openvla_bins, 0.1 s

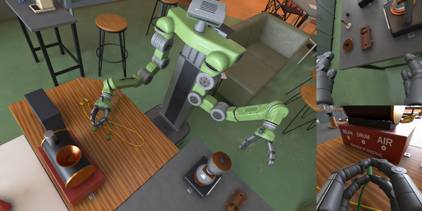R -337 102 978, -22 90 -37, -97 -25 -3, 0, tips 18 -2 145, 18 6 147, -18 8 147, -18 -8 146. L 500 254 918, -38 92 9, -58 -31 75, 126, tips 18 74 147, 18 -74 147, -18 -74 147, -18 74 147. Base. Camera 942, 19 -61 -77

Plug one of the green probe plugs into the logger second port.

116 116 131 125 135 139 0 128 128 128 128 128 128 128 128 128 128 128 128 128 128 128 128 128 128 255 128 128 128 128 128 128 128 128 128 128 128 128 128 128 128
